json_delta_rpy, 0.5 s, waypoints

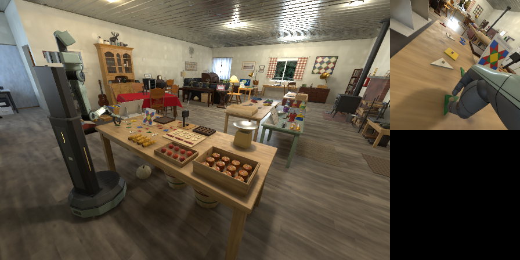R 536 63 30, -1 0 -100, 77 -64 -1, 9, tips 19 36 149, 21 76 150, 8 52 89, -13 48 79. Base. Camera -1034 -1468 756, 89 24 -38, 27 -96 3

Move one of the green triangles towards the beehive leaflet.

{"arm": {"position": {"x": -0.5, "y": 0.4, "z": -4.4}, "rotation": {"roll": 0.0, "pitch": -0.1, "yaw": 0.0}, "grip": 0.03, "thumb": {"thumb_x": 0.0, "thumb_y": 4.9, "thumb_z": -0.2}, "index": {"index_x": 0.0, "index_y": -3.5, "index_z": 0.0}, "middle": {"middle_x": 0.0, "middle_y": -0.1, "middle_z": 0.0}, "ring": {"ring_x": 0.0, "ring_y": 0.0, "ring_z": 0.1}}}
